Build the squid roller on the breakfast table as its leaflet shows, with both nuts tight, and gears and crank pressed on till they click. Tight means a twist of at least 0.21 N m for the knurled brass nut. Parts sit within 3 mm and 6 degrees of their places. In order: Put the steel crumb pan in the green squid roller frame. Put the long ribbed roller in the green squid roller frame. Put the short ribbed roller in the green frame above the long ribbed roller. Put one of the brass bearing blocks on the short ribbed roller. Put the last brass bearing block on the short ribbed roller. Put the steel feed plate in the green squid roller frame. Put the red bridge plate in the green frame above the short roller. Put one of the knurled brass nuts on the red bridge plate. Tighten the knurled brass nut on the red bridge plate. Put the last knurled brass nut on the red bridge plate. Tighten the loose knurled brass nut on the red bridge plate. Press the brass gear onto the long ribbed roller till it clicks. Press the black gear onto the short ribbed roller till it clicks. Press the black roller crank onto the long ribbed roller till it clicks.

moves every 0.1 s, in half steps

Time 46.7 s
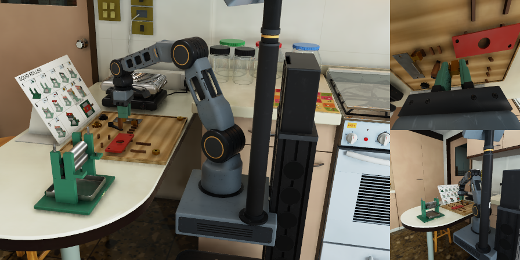C523 R431645635500600500484500401021e496570586

R469462394
R471462396
R471460393
R469460394
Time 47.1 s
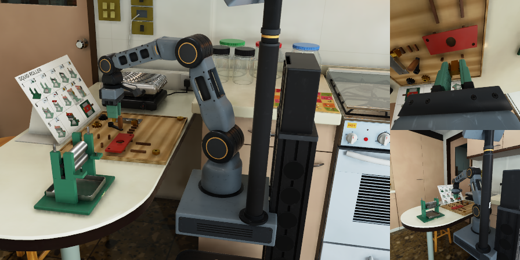C523 R425635610499600500484500401021e500566576

R469462394
R468462393
R468462393
R468462396
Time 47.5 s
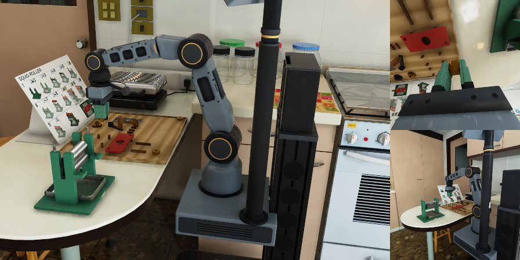C523 R419628587500600500484500401021e501565569

R469462394
R468460393
R469462394500502500500
R471464396
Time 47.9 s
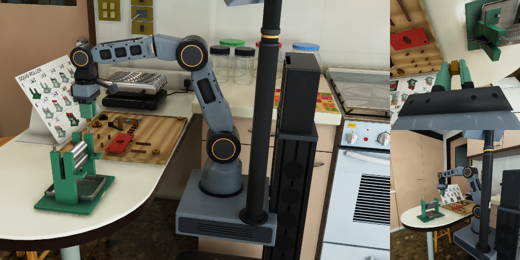C523 R413619565499600500483500401021e499565564

R473464392
R477468390
R483472390
R488474386
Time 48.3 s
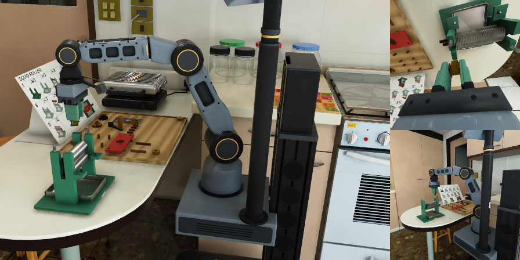C523 R410613542500600500483500401021e494567558

R494478385
R500484387
R503490390
R502510401
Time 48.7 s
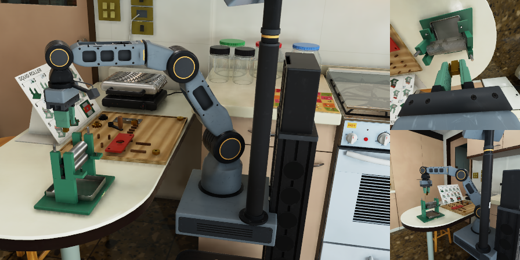C523 R410610521499600500483500401021e489571550

R497532425
R491548458
R490546487
R494530501
